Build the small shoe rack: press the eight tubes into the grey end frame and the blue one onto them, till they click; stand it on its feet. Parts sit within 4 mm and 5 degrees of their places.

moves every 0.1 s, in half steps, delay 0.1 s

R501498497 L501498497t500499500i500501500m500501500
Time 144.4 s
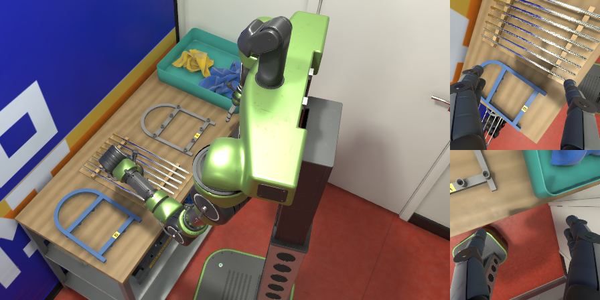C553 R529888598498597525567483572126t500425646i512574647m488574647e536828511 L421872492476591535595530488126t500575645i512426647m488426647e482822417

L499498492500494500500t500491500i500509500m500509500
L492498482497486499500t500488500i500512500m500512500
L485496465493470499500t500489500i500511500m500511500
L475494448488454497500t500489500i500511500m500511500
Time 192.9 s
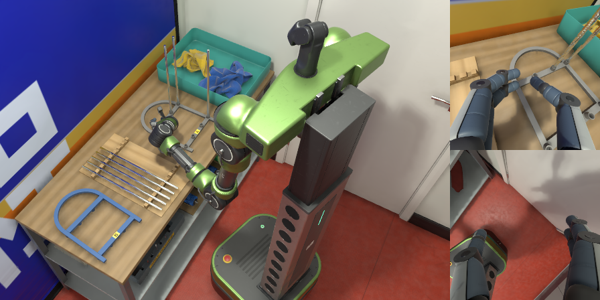C553 R642928629511597522595483528126t500425646i512574647m488574647e603867550 L440893580460564565584498554016t500517645i512484647m488484647e509867474

L473522396435462476500
L478520398436460477500
L481520399436458477500
L483522399437458479500
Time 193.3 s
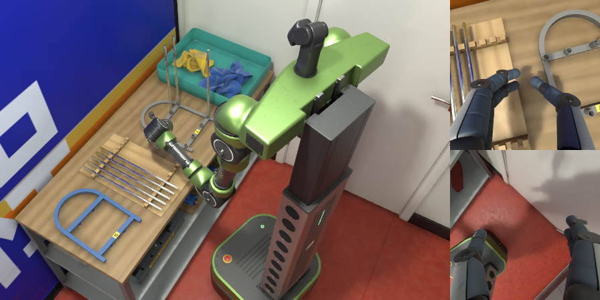C553 R642928629511597522595483528126t500425646i512574647m488574647e603867550 L435898563461587531573509568017t500517645i512484647m488484647e506866476

L485524400437458479500
L488526401440458482500
L490528406443460483500
L495524422453466487500
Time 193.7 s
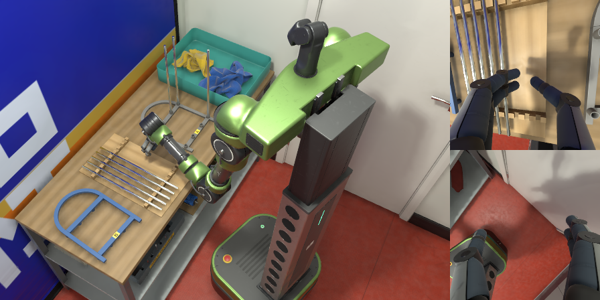C553 R642928629511597522595483528126t500425646i512574647m488574647e603867550 L433902547468595491558526577017t500517645i512484647m488484647e501865480

L496518441463474490500
L499510461478484494500
hold
hold
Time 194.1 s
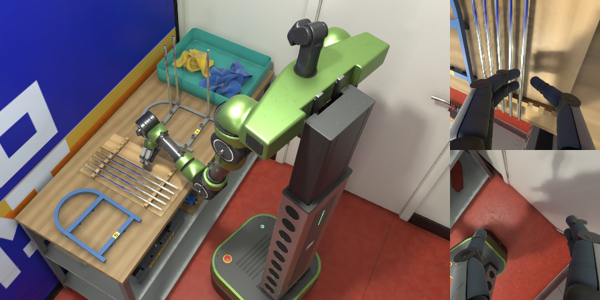C553 R642927629511597522595483528126t500425646i512574647m488574647e603867550 L432906536478591466547541578017t500517645i512484647m488484647e498864483

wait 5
L500500500
hold
hold
hold
L497510493
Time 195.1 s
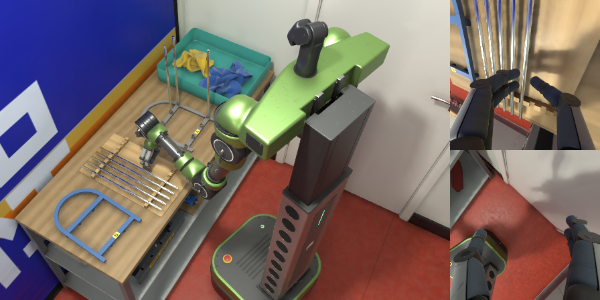C553 R642928629511597522595483528126t500425646i512574647m488574647e603867550 L432906535479591464547542578017t500517645i512484647m488484647e498864483

L494522487
L492538482500498500500
L491546478
L491546478
